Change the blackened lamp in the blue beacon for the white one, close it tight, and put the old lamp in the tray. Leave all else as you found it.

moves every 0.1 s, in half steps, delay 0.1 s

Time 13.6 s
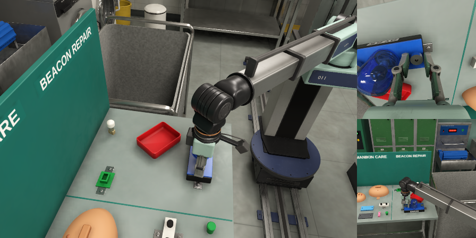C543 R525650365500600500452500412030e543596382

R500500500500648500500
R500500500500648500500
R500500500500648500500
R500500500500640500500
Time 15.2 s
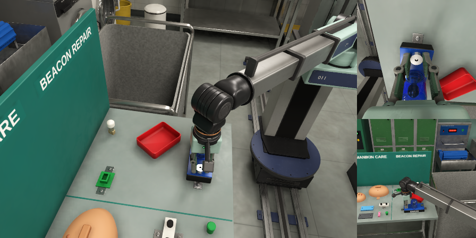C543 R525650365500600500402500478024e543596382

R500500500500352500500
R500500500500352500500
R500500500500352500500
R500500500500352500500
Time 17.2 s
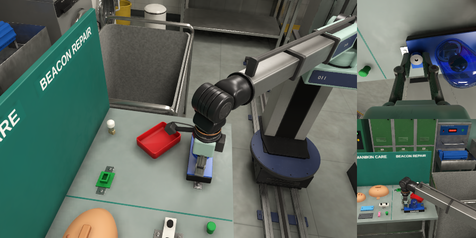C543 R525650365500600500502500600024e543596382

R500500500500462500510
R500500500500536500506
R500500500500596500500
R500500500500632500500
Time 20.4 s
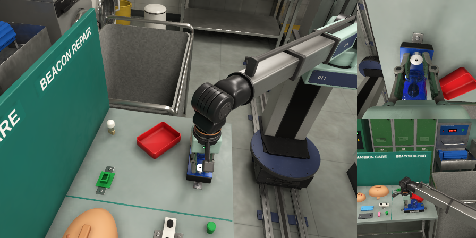C543 R525650365500600500402500478024e543596382

R500500500500352500500
R500500500500352500500
R500500500500352500500
R500500500500350500500
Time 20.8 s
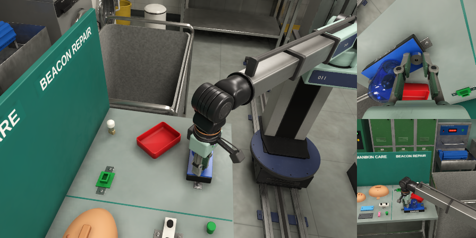C543 R525650365500600500456500410023e543596382

R500500500500350500500
R500500500500352500500
R500500500500352500500
R500500500500352500500
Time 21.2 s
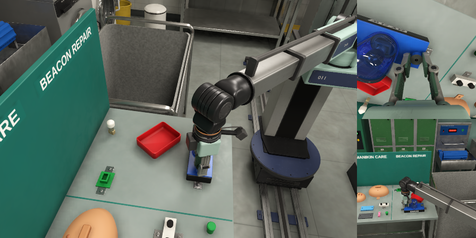C543 R525650365500600500542500409023e543595382

R500500500500352500500
R500500500500352500500
R500500500500352500500
R500500500500352500500
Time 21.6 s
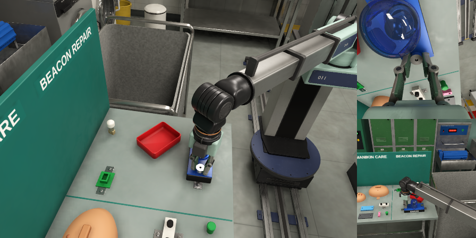C543 R525650365500600500597500476023e543595382

R500500500500352500500
R500500500500350500500
R500500500500350500500
R500500500500352500500
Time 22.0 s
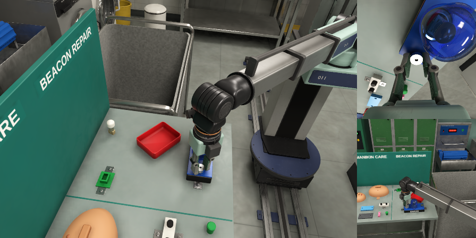C543 R525650365500600500579500561023e543595382

R500500500500352500500
R500500500500352500500
R500500500500360500500
R500500500500400500500
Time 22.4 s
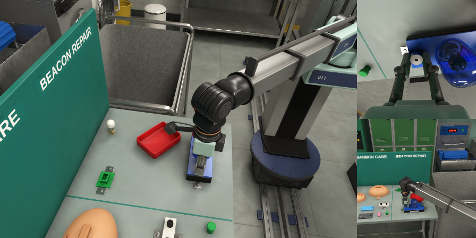C543 R525650365500600500502500600023e543595382

hold
hold
hold
hold
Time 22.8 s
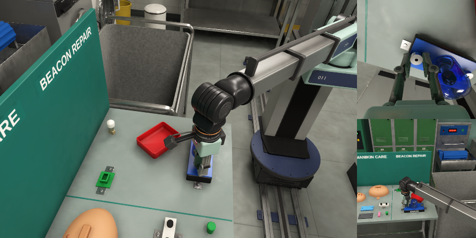C543 R525650365500600500470500595023e543595382

R500500500500502500510
R500500500500512500506
R500500500500554500500
R500500500500600500500
R500500500500632500500
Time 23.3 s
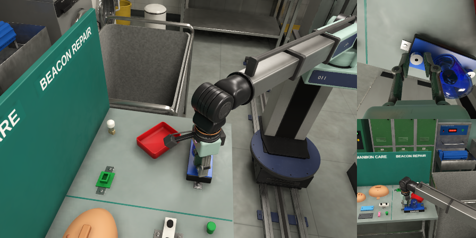C543 R525650365500600500487500599030e543595382

R500500500500644500500
R500500500500648500500
R500500500500648500500
R500500500500648500500
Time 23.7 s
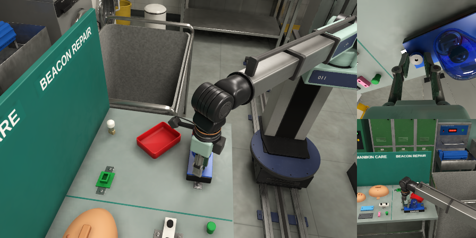C543 R525650365500600500567500574030e543595382

R500500500500648500500
R500500500500648500500
R500500500501648498500
R500500500501648498500
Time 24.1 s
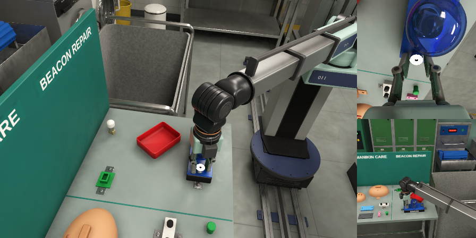C543 R525650365500600500600500495030e543595382

R500500500500648500500
R500502500500648500500
R500500500500648500500
R500500500500648500500
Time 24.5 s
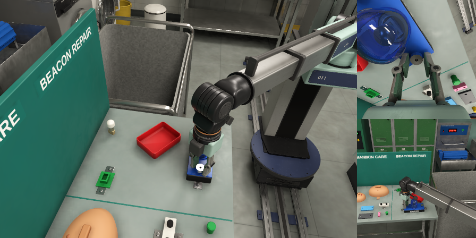C543 R525650365500600500559500419030e543595382

R500500500500648500500
R500500500500648500500
R500500500500648500500
R500500500500648500500
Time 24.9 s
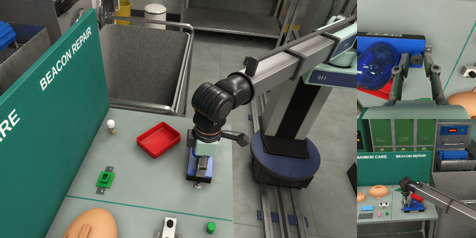C543 R525650365500600500474500404030e543595382

R500500500500650500500
R500500500500650500500
R500500500500648500500
R500500500500648500500
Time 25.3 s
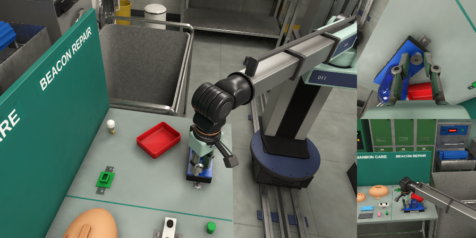C543 R525650365500600500408500461030e543595382

R500500500500640500500
R500500500500596500500
R500500500500538500489
R500500500500462500500
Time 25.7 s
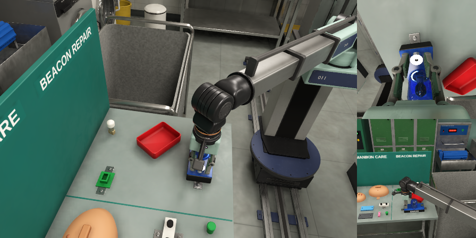C543 R525650365500600500405500532030e543595382

R500500500500404500500
R500500500500368500500
R500500500500356500500
R500500500500352500500
